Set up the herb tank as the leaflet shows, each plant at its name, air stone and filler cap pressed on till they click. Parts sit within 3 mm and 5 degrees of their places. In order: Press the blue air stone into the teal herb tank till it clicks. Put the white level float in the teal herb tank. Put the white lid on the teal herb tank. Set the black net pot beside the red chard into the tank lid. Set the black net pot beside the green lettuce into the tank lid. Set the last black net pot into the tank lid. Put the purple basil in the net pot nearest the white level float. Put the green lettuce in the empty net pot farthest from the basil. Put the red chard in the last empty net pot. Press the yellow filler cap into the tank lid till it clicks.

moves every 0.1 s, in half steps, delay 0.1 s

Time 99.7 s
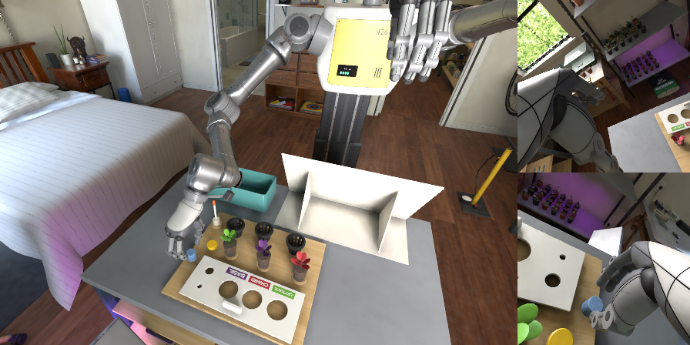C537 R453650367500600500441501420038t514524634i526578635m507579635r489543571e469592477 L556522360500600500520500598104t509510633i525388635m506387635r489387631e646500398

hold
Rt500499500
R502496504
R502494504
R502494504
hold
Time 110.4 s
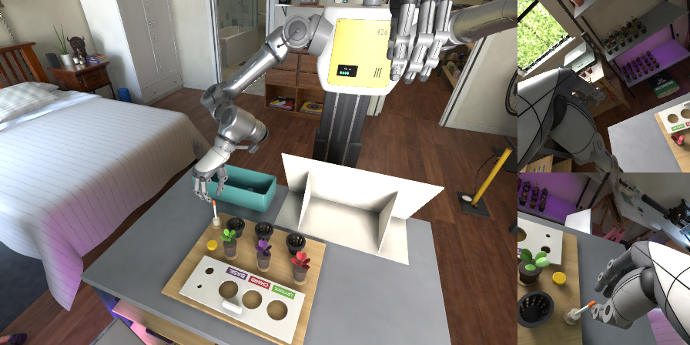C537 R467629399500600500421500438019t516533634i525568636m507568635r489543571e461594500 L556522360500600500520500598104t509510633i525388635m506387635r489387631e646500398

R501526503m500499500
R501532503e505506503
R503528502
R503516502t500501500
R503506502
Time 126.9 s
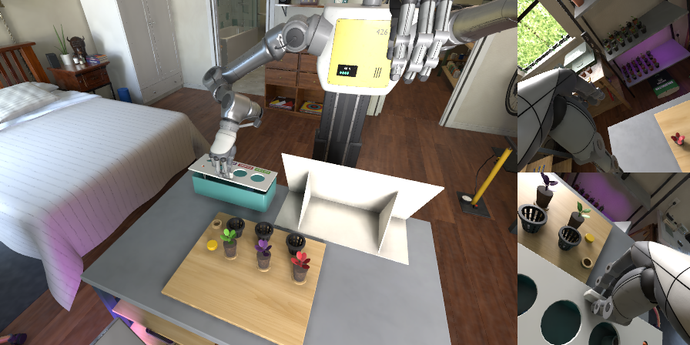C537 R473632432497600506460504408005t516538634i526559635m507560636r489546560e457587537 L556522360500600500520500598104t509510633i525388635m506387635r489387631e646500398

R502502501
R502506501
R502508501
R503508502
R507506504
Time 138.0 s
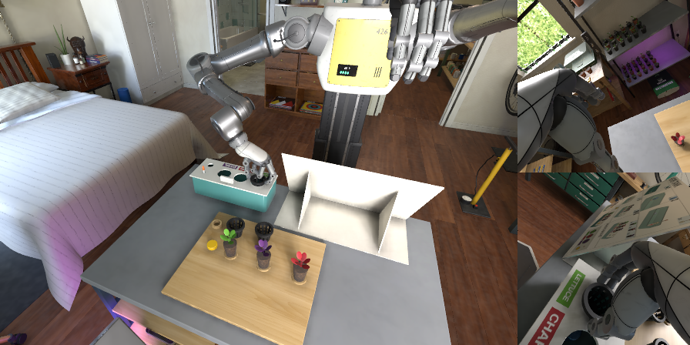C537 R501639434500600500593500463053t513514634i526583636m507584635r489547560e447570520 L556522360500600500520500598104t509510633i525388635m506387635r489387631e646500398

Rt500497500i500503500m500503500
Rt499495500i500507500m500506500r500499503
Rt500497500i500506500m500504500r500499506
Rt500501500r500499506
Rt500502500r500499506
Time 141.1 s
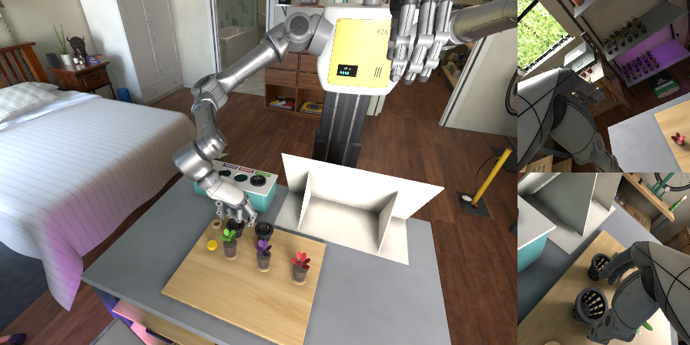C537 R484644390500600500596499471070t512508634i526594636m507594635r489543571e458579480 L556522360500600500520500598104t509510633i525388635m506387635r489387631e646500398

hold
hold
R503510502
R502522504t500501500i500499500m500499500
R502526504
R501522503
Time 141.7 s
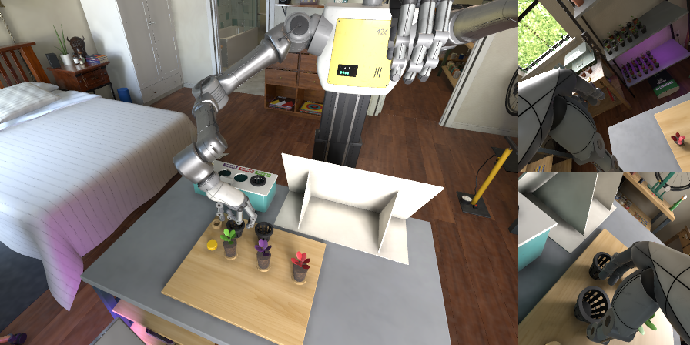C537 R484646390501600500596499471069t512508634i526594636m507594635r489543571e459580480 L556522360500600500520500598104t509510633i525388635m506387635r489387631e646500398

R503512502
hold
R503498502
Rt500502500i500499500m500498500
Rt501505500i500496500m500495500
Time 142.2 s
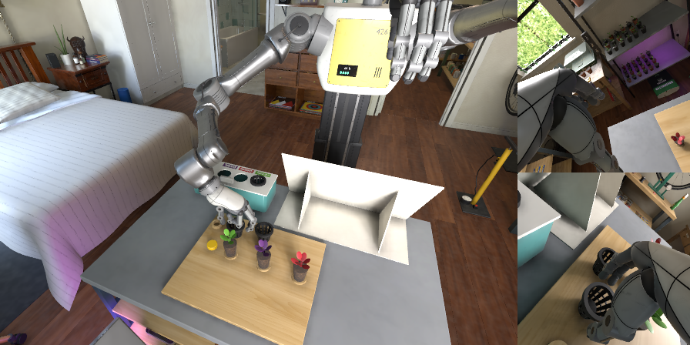C537 R484650390500600500596499471068t512509634i526593636m507593635r489543571e460582480 L556522360500600500520500598104t509510633i525388635m506387635r489387631e646500398

Ri500496500m500495500
Rt501505500i500495500m500495500
Rt501504500i500495500m500495500
Rt501504500i500495500m500495500
Rt501504500i500495500m500495500
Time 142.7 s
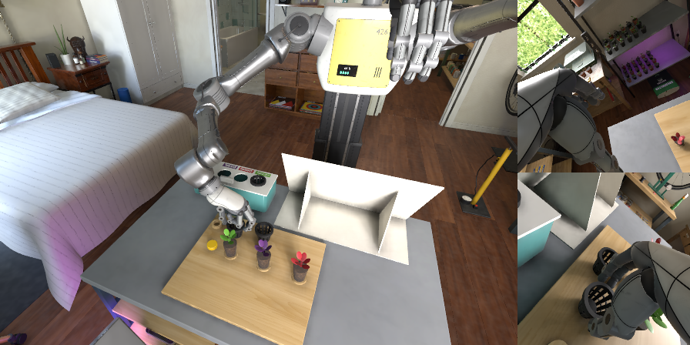C537 R484650390500600500596499471055t513515634i526586636m507586636r489543571e460582480 L556522360500600500520500598104t509510633i525388635m506387635r489387631e646500398

Rt500499500i500495500m500500499
Ri500498500m500501500
Rt500505500m500497500
Rt501511499i499497499m500495499r500500497
Rt501514498i499495499m500493498
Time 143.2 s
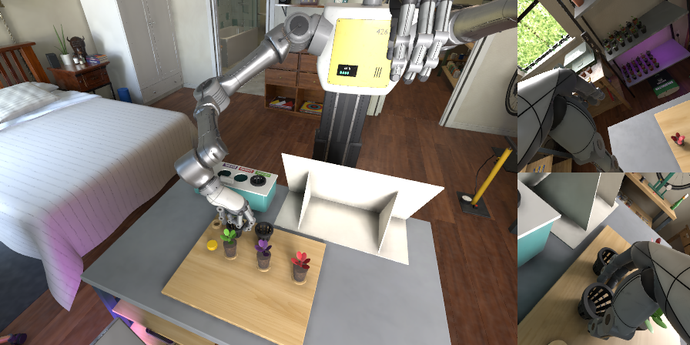C537 R484650390500600499596499471053t513515634i526583636m507584636r489543571e460582480 L556522360500600500520500598104t509510633i525388635m506387635r489387631e646500398

R501494503t501512498r500500497
R501476503t501512499i499494500m500493499r500500497
R502452504t500511499i499494499r500500497
R503422506500504500500t500511499r500500497
R499402513502506501500t500512499r500501497
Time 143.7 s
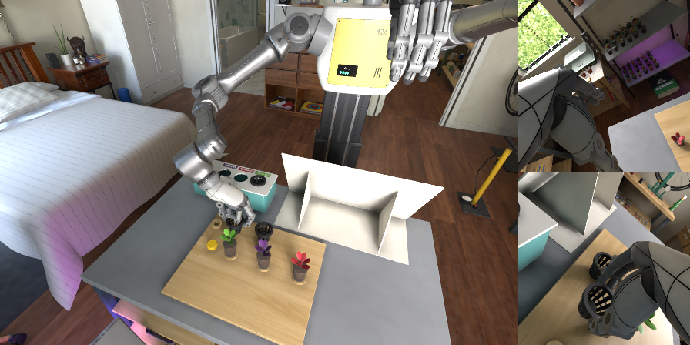C537 R484643390500600499596500471050t513517634i525582635m507583635r489543566e458580481 L556522360500600500520500598104t509510633i525388635m506387635r489387631e646500398

R496392526502506501500t500512499r500501497e466448522
R493394540500506500500t500512499r500501497e463446536
R488408560501506498500t500512499e461446554
R482422578501506498500t500512499r500501498
R477444593501506498500t500512499i500495500
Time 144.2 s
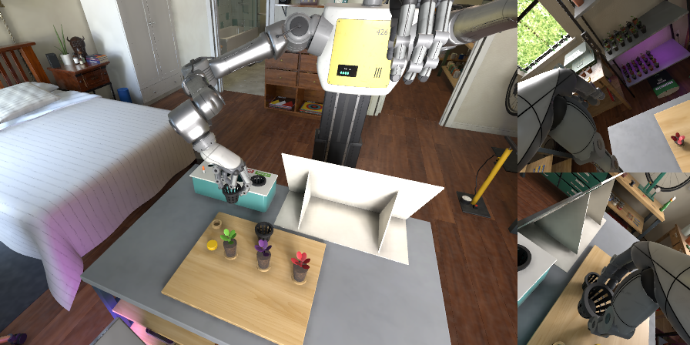C537 R481618400499600499594500465050t513517634i525582635m507583635r489545561e449567491 L556522360500600500520500598104t509510633i525388635m506387635r489387631e646500398

R476464604501506498500t500512499r499502499
R474484610501506498500t500512498
R473498612503506499500t500512498
R474512610503506499500t500512498
R476524607503508499500t500512498
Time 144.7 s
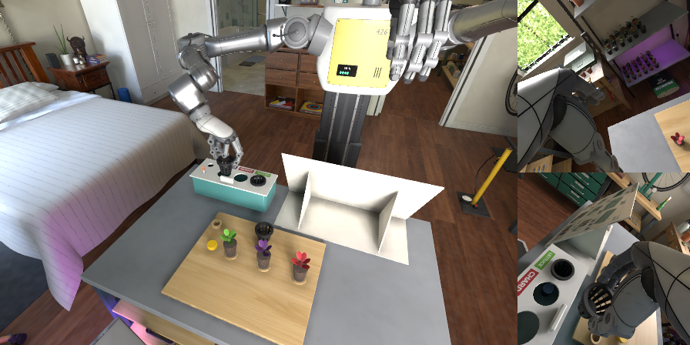C537 R474612427499600499592500460049t513517634i526582636m507583635r488547560e441551518 L556522360500600500520500598104t509510633i525388635m506387635r489387631e646500398

R479544594501506498500t500512498e503452569
R483558576501506498500t500512498
R490558545t500512499
R498548520502502501500t500511499
R501526505t500511499
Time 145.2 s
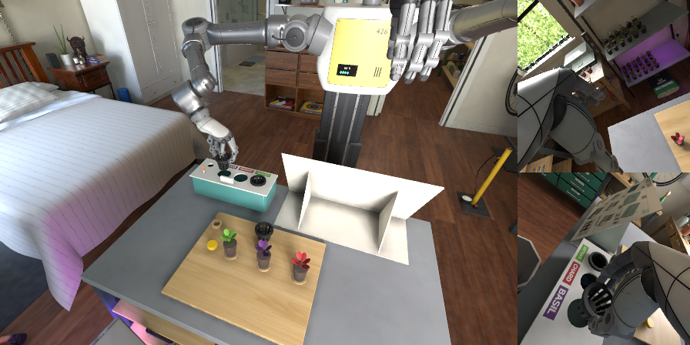C537 R470625446501600500589499455049t513517634i526582636m507583635r488547560e442541535 L556522360500600500520500598104t509510633i525388635m506387635r489387631e646500398

R503508502t500512498
Rt500512498
Rt500512498
Rt500512499
Rt500512499
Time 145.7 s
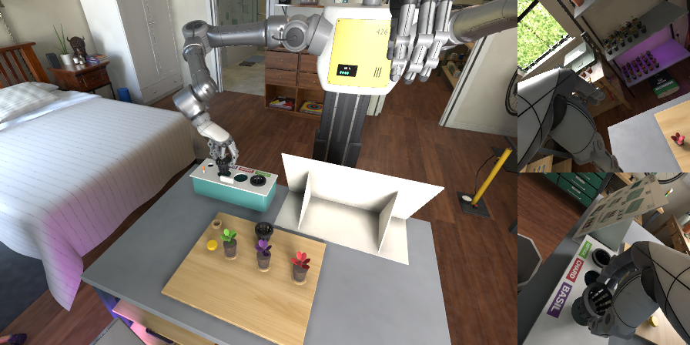C537 R470627446500600500589500455049t513517634i526582636m507583635r488547560e442544535 L556522360500600500520500598104t509510633i525388635m506387635r489387631e646500398

R502506501t500512499
R502520501t500512498
R503534499t500512498
R504542500t499512498
R503540502t499512499
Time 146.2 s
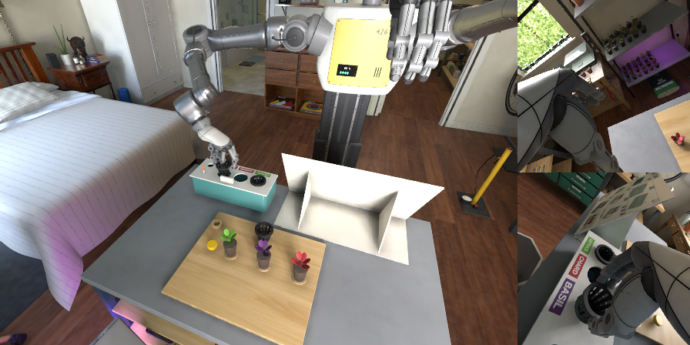C537 R470633445500600500589500455049t513517634i526582636m507583635r488547560e443547535 L556522360500600500520500598104t509510633i525388635m506387635r489387631e646500398

R502528504t499512499
R502516501t500506499i500497499m500497499
Rt500500499i500501500m500499500
Rm500501500
Rt500499500
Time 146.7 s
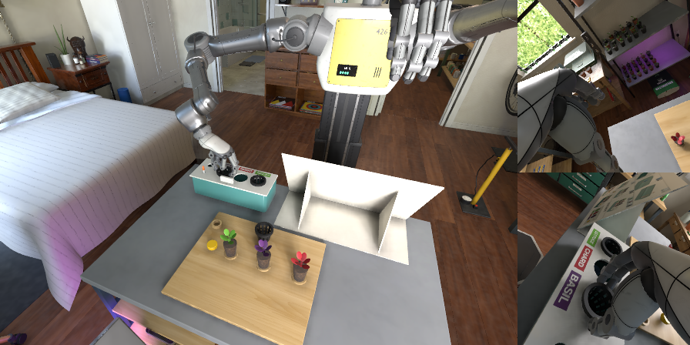C537 R470638445500600500589500455052t513515633i526583636m507584636r488547560e443554534 L556522360500600500520500598104t509510633i525388635m506387635r489387631e646500398

R502498504i500501500m500501500
Ri500501500m500501500
Rt499496500i500505500m500506500
Ri500506500m500505500r500498505
Rt500497500r500499505
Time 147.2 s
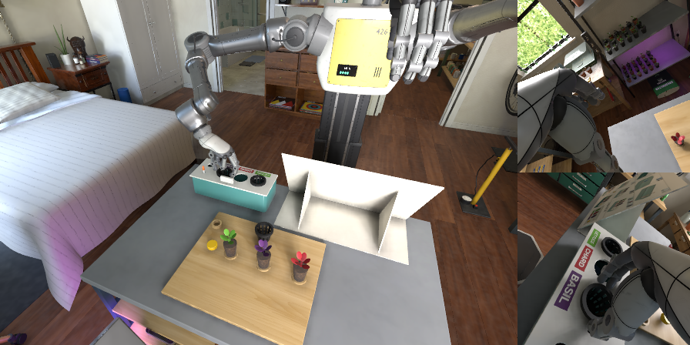C537 R470639446500600500589500455059t512512634i526587636m507588636r488547560e443553534 L556522360500600500520500598104t509510633i525388635m506387635r489387631e646500398

Rt500500501r500499506
Ri499500500r501499506
Rt500501500
Rr500499504
Rr500499502
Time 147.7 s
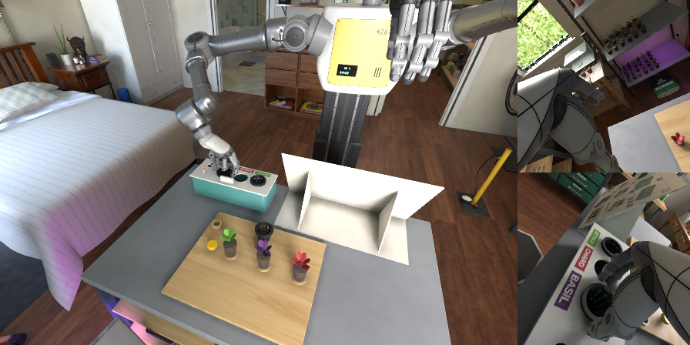C537 R470639446500600500589500455062t512512634i525590636m507590636r489544570e443553534 L556522360500600500520500598104t509510633i525388635m506387635r489387631e646500398

hold
R504486500
R508466495
R518456473500502500500i500501500
R538458443
R555470419500504500500t500499500m500501500
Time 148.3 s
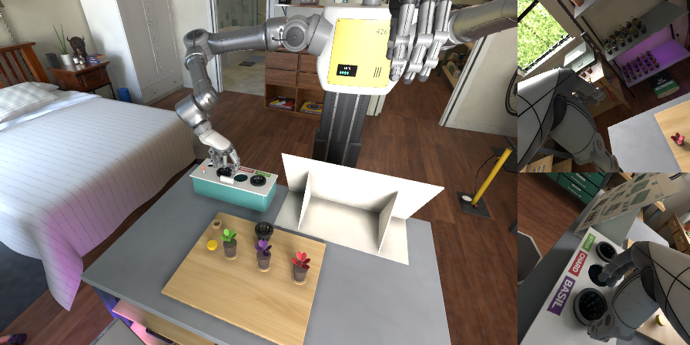C537 R471633443500600500589500455062t512512634i525590636m507590636r489543571e443551533 L556522360500600500520500598104t509510633i525388635m506387635r489387631e646500398

R560480406500504500500i500501500
R562488402500504500500t500498500i500501500m500502500
R561492404498504499500
R563496405497504501500i500502500m500502500
R562500407497504501500t500499500
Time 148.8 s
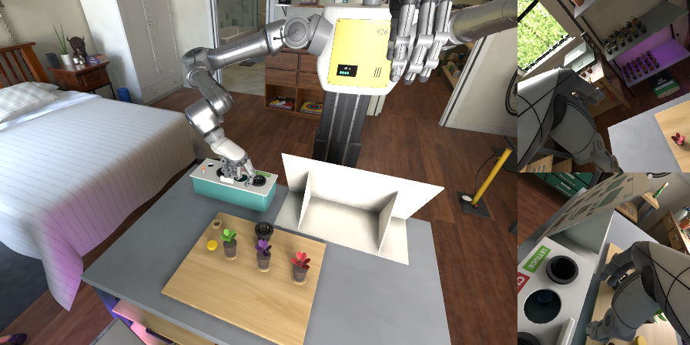C537 R486629419500600501588500452065t512510634i525591636m507592636r489543571e445565513 L556522359500600500520500598104t509510633i525388635m506387635r489387631e646500398

R563506405497504501500t500499500
R562512407497504501500t500499500
R560526410497504501500t500498500i500501500m500501500
R554544420497504501500
R539556442
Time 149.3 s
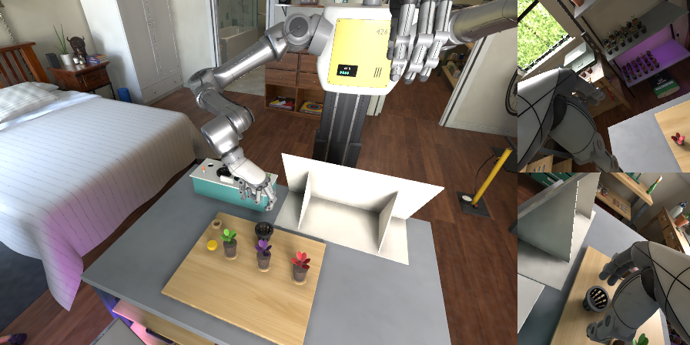C537 R501632394500600501586500449068t512509634i525593636m507593636r489543571e454577488 L556522360500600500520500598104t509510633i525388635m506387635r489387631e646500398

R522556471497502501500
R509542493
R502520504
hold
R501500503500502500500
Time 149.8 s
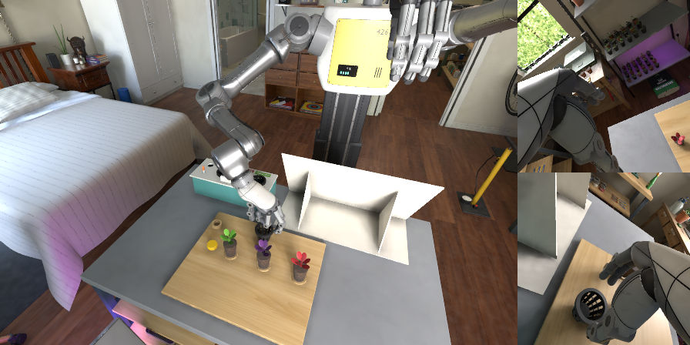C537 R506643385500600500585500448069t512508634i525593636m507594636r489543571e461585481 L556522360500600500520500598104t509510633i525388635m506387635r489387631e646500398

R502498501
R503498502500500500500
R503504502
R501516503
R501526503t500501500
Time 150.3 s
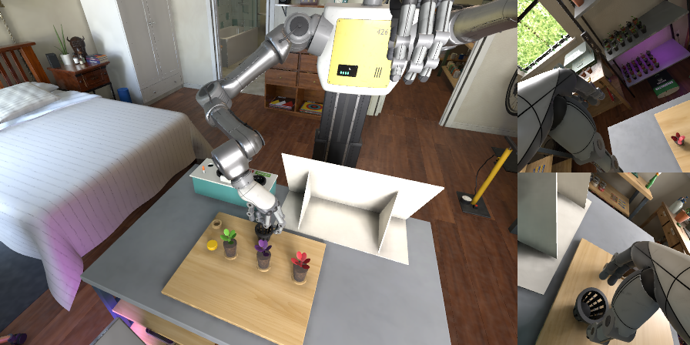C537 R506644385500600500585500447069t512508634i525594636m507594636r489543571e462585481 L556522360500600500520500598104t509510633i525388635m506387635r489387631e646500398

R502528501
R503520502
R502508501
hold
hold
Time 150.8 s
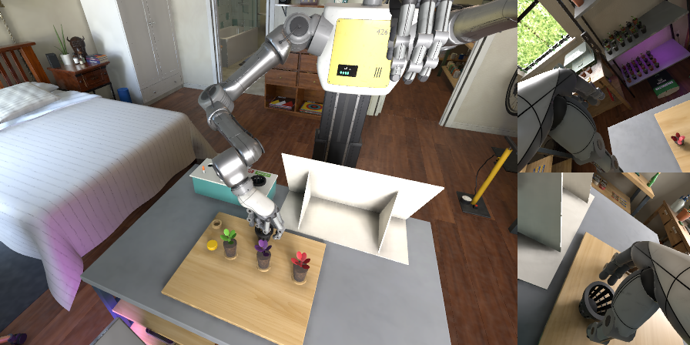C537 R506650386500600500585500447069t512509634i525593636m507594636r489543571e463587481 L556522360500600500520500598104t509510633i525388635m506387635r489387631e646500398

Rt501504500i500498500m500496500
Rt501505500i500496500m500495500
Rt501505500m500495500
Rt501504500i500496500m500495500
Rt501504500i500496500m500495500
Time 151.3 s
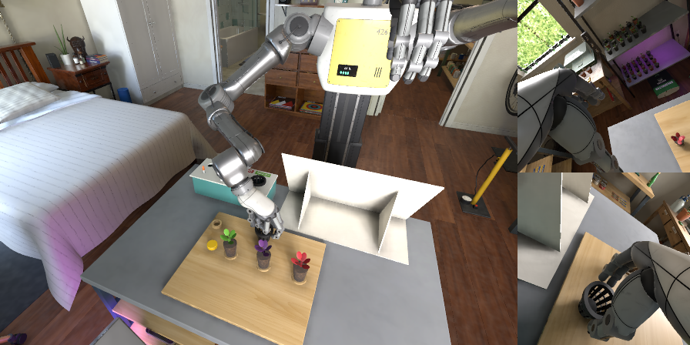C537 R506650385500600500585500447059t513513634i525590636m507588636r489543571e463587481 L556522360500600500520500598104t509510633i525388635m506387635r489387631e646500398

Rt501504500i500495500m500495500
Rt500499500i500495500m500498500
Ri500495499m500500499
Ri500494499
Rt500502500i500499500m500499500
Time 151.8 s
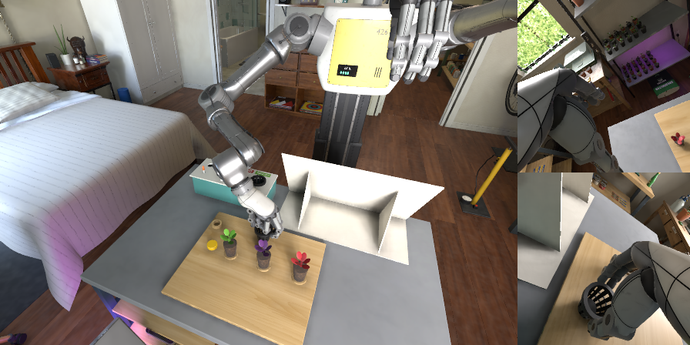C537 R506650385500600500585500447054t513514634i525583635m507585635r489543571e463587481 L556522360500600500520500598104t509510633i525388635m506387635r489387631e646500398

Rt501508500i500499500m500496500r500500499
Rt501513499i500497500m500494499r500500497
Rt501513499i499495500m500494499
Rt500511499r500500497
R503486502t501512499i499493499m500493499r500500497
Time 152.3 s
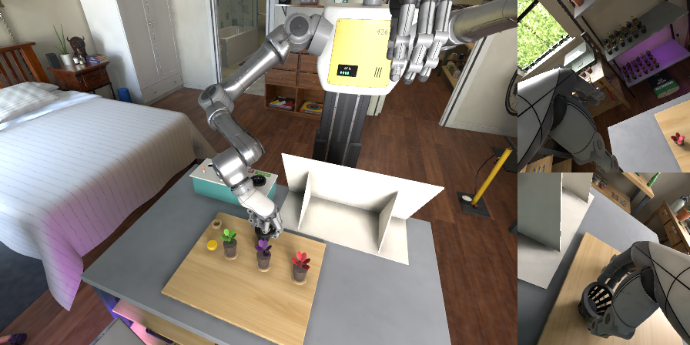C537 R506650385500600500585500447050t513517634i525583636m507584635r489543568e463587481 L556522360500600500520500598104t509510633i525388635m506387635r489387631e646500398

R503464502500502500500t500511499r500500497
R500438507500512500500t500512499r500500497
R495414516500522500500t500512498r500501497
R490404533500530500500t500512498r500501497
R485408554500534500500t500512498r500501497
